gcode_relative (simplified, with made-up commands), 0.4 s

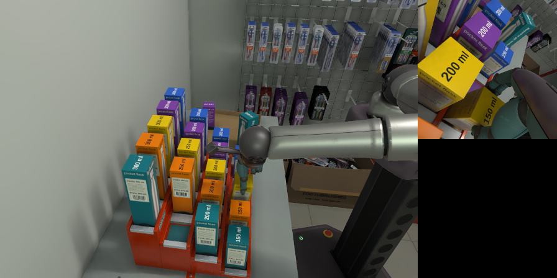R 518 37 139, 0 8 -100, -28 -96 -8, 47, tips 16 14 124, 24 77 125, 6 76 125, -10 43 56, -22 42 51. Base. Camera 731 596 721, -16 -80 -59, -98 18 1

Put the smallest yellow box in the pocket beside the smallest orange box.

G91 G1 X-0.2 Y-1.2 Z-0.3 A0.1 B0.0 C-0.3 S32.5
